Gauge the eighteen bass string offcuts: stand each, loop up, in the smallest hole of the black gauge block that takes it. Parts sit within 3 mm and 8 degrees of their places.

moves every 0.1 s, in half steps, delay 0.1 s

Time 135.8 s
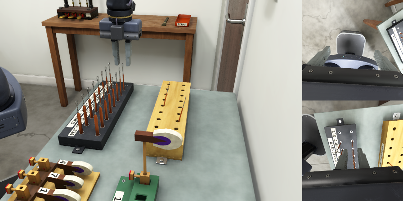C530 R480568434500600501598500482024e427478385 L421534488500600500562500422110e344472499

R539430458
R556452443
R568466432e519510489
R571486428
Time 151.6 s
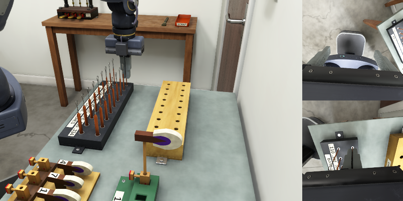C530 R481588443500600500598500482001e440485392 L421534488500600500562500422110e344472499

hold
hold
hold
R498492500
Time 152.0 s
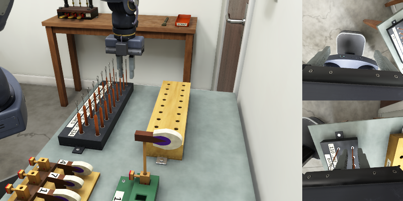C530 R481588443500600500598500482024e440485392 L422534488500600500562500422110e344472499

R498478500
R498456500
R496434500
R496418500
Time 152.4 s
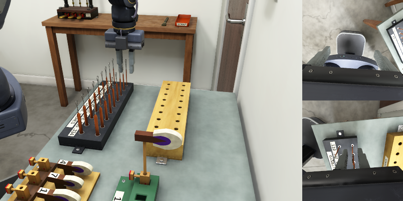C530 R481579443500600500598500482024e436482390 L422534488500600500562500422110e344472499

R498406500
R498408500500500500540
R498418500500500500540
R498434500500500500540
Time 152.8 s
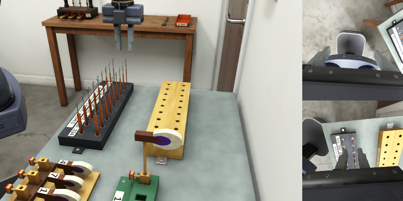C530 R481560443500600501598500482024e429479388 L421534488500600500562500422110e344472499

R498454500500500500540
R498472500500500500540
R498488500500500500540
R496496500498500500540
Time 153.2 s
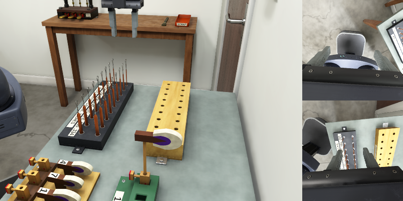C530 R481554443500600501598500482064e428478387 L421534488500600500562500422110e344472499

R496500500498500500540
R498500500500500500540
R498500500500500500536
hold
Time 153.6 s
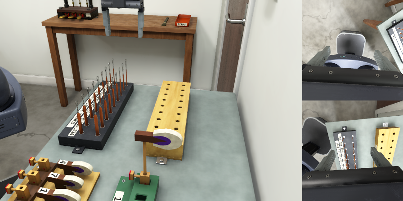C530 R481554443500600500598500482103e428478388 L422534488500600500562500422110e344472499

hold
hold
hold
hold
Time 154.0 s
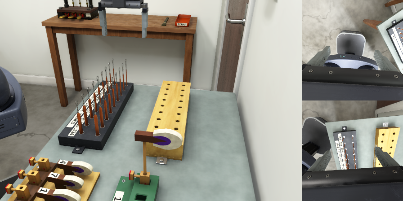C530 R481554443500600500598500482110e428478388 L421534488500600500562500422110e344472499

hold
hold
hold
hold
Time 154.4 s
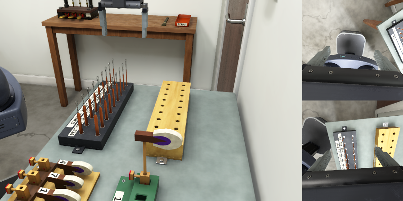C530 R481554443500600500598500482110e428478388 L421534488500600500562500422110e344472499

hold
hold
hold
hold
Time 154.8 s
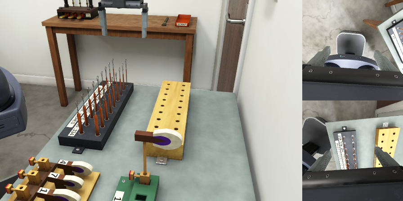C530 R481554443500600500598500482110e428478388 L421534488500600500562500422110e344472499

done
